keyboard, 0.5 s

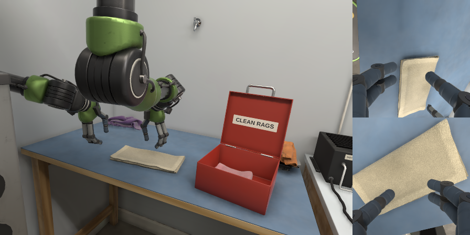R -70 305 785, -2 99 11, 76 9 -64, 52, tips 0 -35 145, 12 33 146, -12 34 146. L -265 289 768, 23 90 38, 25 -43 87, 44, tips 0 31 145, 12 -30 146, -12 -30 146. Base. Camera 397, 2 25 97, 100 -7 0

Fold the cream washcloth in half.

R> a17 f38 w18 k4 q16 l2
